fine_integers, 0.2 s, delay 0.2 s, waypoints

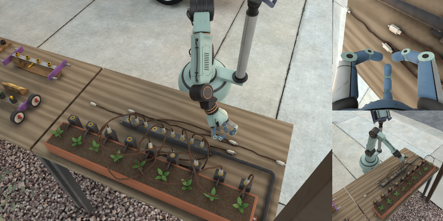R 366 274 899, 3 57 -82, -4 -82 -57, 22, tips 0 -20 132, 17 9 132, -16 10 132. Base. Camera 1097 352 1908, -57 -30 -77, -43 90 -3
36585,27375,89925,-25330,643,-166,2241,0,-1959,13248,1661,939,13240,-1629,966,13243,0,0,0

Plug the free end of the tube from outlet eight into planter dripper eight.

36815,29472,87279,-25328,648,-160,2250,0,-1917,13231,1629,933,13204,-1609,966,13236,-4,34,0
